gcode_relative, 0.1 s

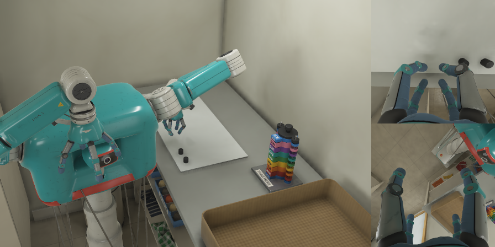R 345 -78 1313, 0 0 -100, 0 100 0, 126, tips 0 -73 123, 72 0 123, 0 72 123, -72 0 123. L -187 421 939, 0 0 -100, 78 62 0, 36, tips 0 25 123, 24 0 123, 0 -25 123, -25 0 123. Base. Camera 1149 -239 1925, -74 40 -54, 47 88 0

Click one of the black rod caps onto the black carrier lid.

T2 G91 G1 X-0.7 Y-2.5 Z-2.0 A0.0 B0.0 C0.0 S35.9
